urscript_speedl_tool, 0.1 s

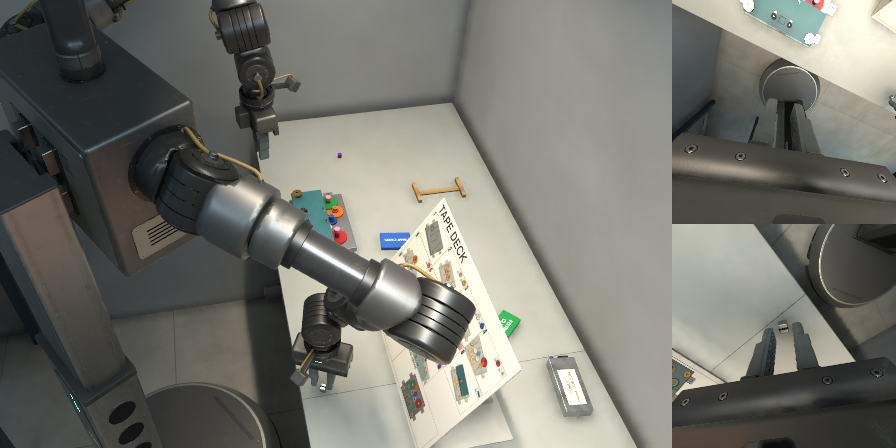R -15 1196 718, 0 100 0, -96 0 27, 22. L -148 917 1106, 0 100 0, 39 0 -92, 19. Base. Camera 1231, 1 72 70, 100 -1 0

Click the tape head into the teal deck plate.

speedl(in_tool([0.005, -0.003, 0.054, -0.01, -0.01, 0.03]), a=5) # right
rq_move(205) # right
speedl(in_tool([0.000, 0.000, 0.000, 0.00, 0.00, 0.00]), a=5) # left
rq_move(212) # left
set_base([0.000, 0.000, 0.00])
